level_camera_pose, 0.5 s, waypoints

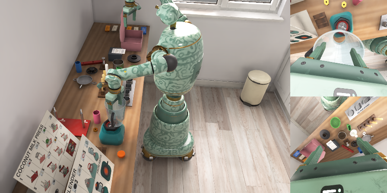R -80 833 1746, 0 100 0, -48 0 -88, 110. L -127 993 1020, 0 100 -1, 49 1 87, 78. Base. Camera 1285, 2 66 75, 100 -4 0
R480708686500600500452500412110 L468748505500600499549501587078 B500500500

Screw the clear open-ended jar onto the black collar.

R480708687 L463750509500600499549501587082
